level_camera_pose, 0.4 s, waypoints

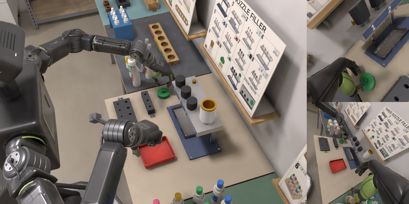R -72 834 578, -1 100 0, 56 1 83, 45, tips 15 17 124, 24 77 125, 7 77 125, -10 40 65, -21 39 59. L -9 1081 1096, 0 100 0, -100 0 -2, 29, tips 15 -25 124, 24 -69 125, 6 -69 125, -10 -40 66, -22 -39 60. Base. Camera 1151, -4 74 67, 100 5 0
R482709394499600500556501583045t500500500i500500500m500500500r500500500l500500500 L498770524500600500400500498029t500500500i500500500m500500500r500500500l500500500 B500500500

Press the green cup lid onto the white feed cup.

R482709394499600499556501583045m500501500 L498771524500600500400500498030t500500501i500499501m500500501
